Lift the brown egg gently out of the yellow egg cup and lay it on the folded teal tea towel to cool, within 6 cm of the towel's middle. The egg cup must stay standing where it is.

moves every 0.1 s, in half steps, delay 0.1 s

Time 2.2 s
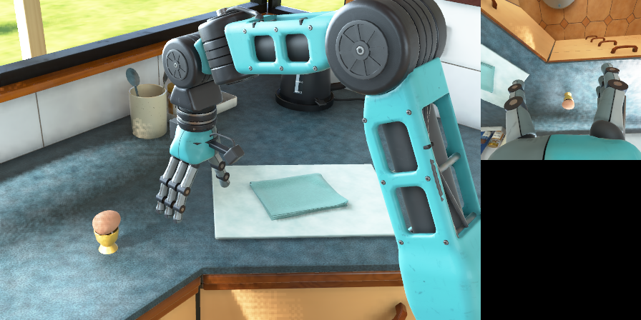C529 R486627453500600501434500425106t500436622i519562623m500562623r481562623

hold
R494502506500506500500t500503500i500496500m500496500r500496500
R482506513501516502500t500507500i500493500m500493500r500493500
R468508524501528502500t500510500i500490500m500490500r500490500
R456512531501538502500t500511499i500490499m500490499r500490499
R445516540502546503500t500509499i500490499m500490499r500490499
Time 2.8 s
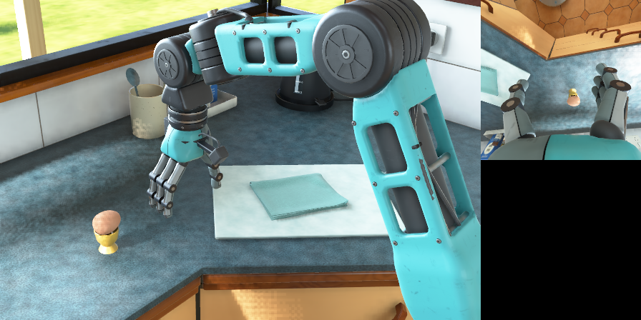C529 R480629458499600501420500439091t500446622i519552624m500552624r481552624

R434518546503554505500t500508500i500489500m500489500r500489500
R430522551501560506500t500506500i500495500m500495500r500495500
R430524551500560504500t500506500i500494500m500494500r500494500
R432524550500560504500t500507500
R431526548501560506500t500500501i500497500m500497500r500497500
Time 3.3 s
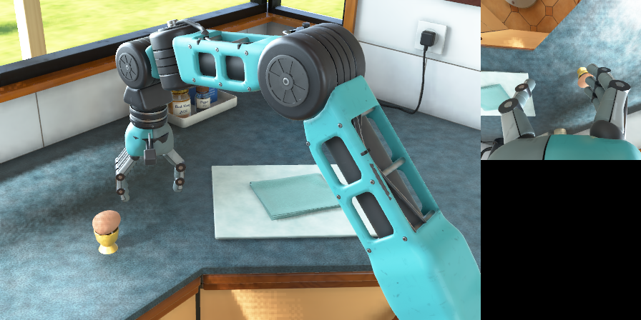C529 R461634471496600504401496490072t500455622i519541623m500541623r481541623

R434530549501560506500t500512500i500491500m500491500r500491500
R434534549500560507500t500500499i500499500m500499500r500499500
R442534544500554507500t500503499
R453534535500546507500
R468530524500534504500
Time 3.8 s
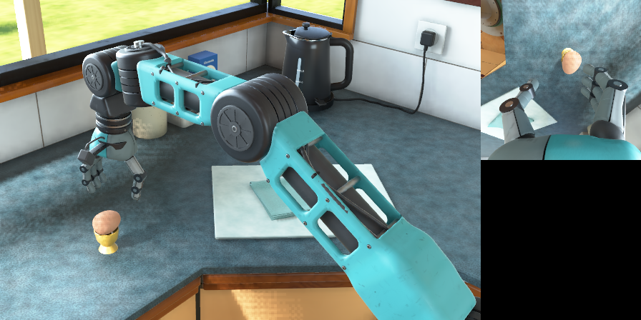C529 R445643483492600506410490542065t500459622i519539623m500539623r481539623

R481526516500524504500
R490516506499514503500
R497506502501506502500
hold
hold
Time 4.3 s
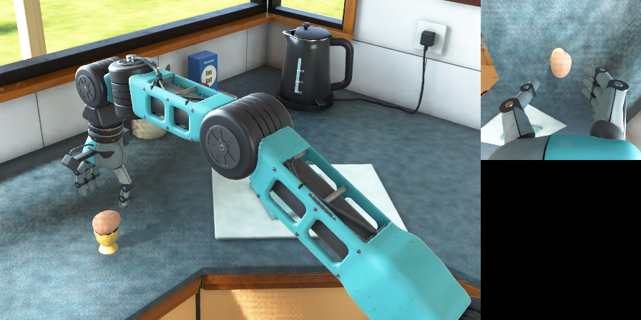C529 R442647485491599508416488553065t500459622i519539623m500539623r481539623

R500502500
R497512499497508499500
R495526499497518499500t500501500i500498500m500498500r500498500
R493540500497524499500t500504500i500495500m500495500r500495500
R493544500497526499500
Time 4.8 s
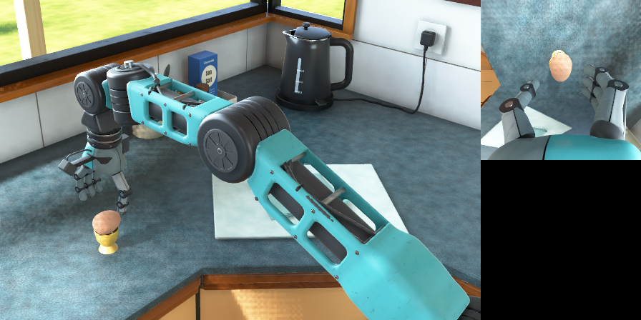C529 R441652485492599507422490562063t500460622i519538623m500538623r481538623

R494548501497518499500t500504500i500495500m500495500r500495500
R496544500i500495500m500495500r500495500
R498532501t500504500i500495500m500495500r500495500
R498522501t500504500i500495500m500495500r500495500
Rt500505500i500495500m500495500r500495500
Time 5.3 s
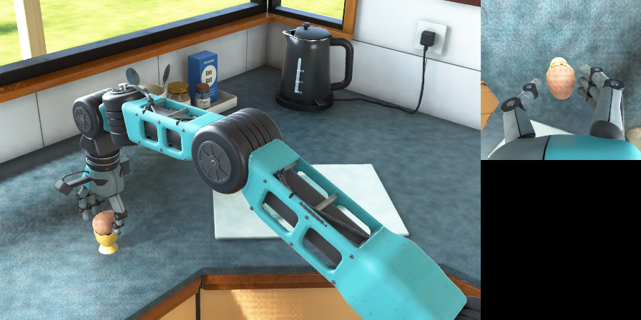C529 R440663485493600506427491568051t500465622i519531623m500531623r481531623

R500502500t500505500i500495500m500495500r500495500
Rt500505500i500495500m500495500r500495500
Rt500505500i500495500m500495500r500495500
Rt500505500i500495500m500495500r500495500
Rt500505500i500495500m500499500r500495500
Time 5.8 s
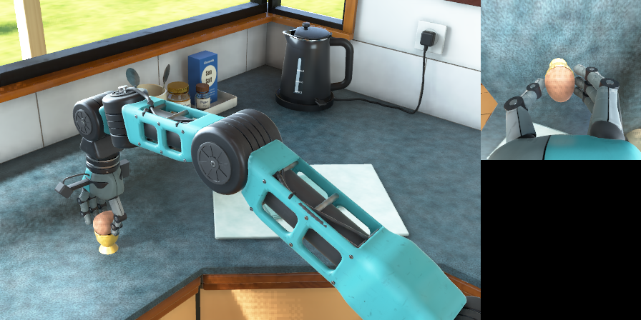C529 R440663486493600506427491568040t500471622i519524623m500525623r481524623

Rt500500499i500495500m500501500r500495500
Rt500499500i500495500r500495500
Ri500495500r500501500
Ri500498500m500499500r500501500
Rt500505499m500498499r500498499
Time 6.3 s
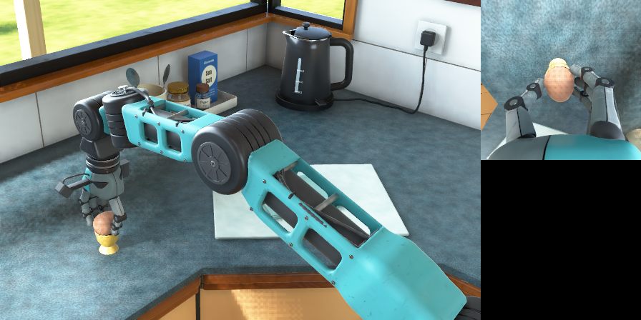C529 R440663485493600506427491568042t500470622i519519623m500526623r481522623

Rt500507498i500499499m500497499r500496499
Rt500505499i500500499r500497499
Ri500498499m500498500
Rt500505500m500497500r500497500
R500494500i500497500
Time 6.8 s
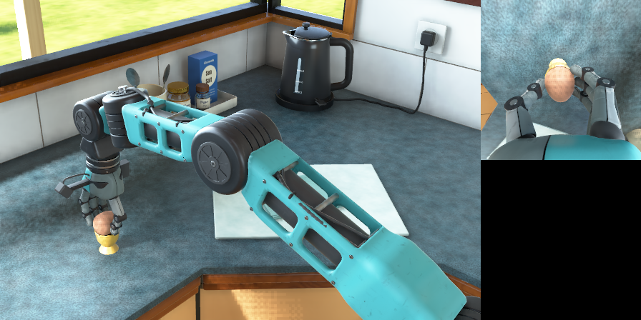C529 R440663485493600506427491568039t500471622i519520623m500525623r481521623

R501484502t500506499
R505470501r500496499
R513460502i500497499
R529456510
R548456522t500506499i500496499m500496499
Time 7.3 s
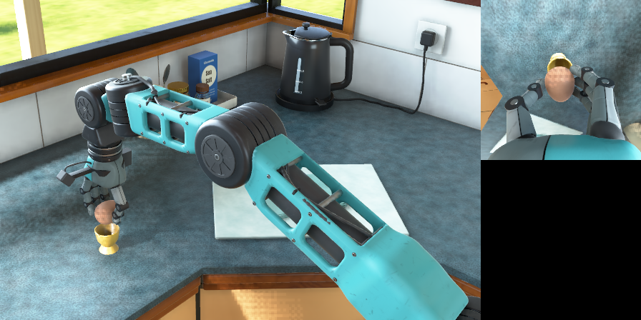C529 R443655487493600506427491568039t500472622i519519623m500525623r481521623

R570464535
R586474542501500497500
R593482547500500496500t500507499r500496499
R594486548498500497500
R594492551498500497500
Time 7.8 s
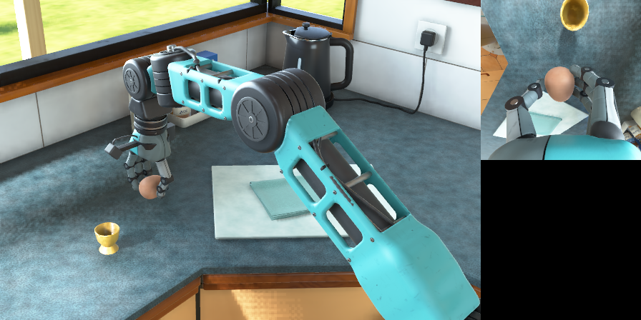C529 R466648498495600506427492568038t500471622i519519623m500525623r481521623

R594496551498500497500
R594500551498500497500
R594500551498500497500
R594502551r500495499
R593504549498500497500
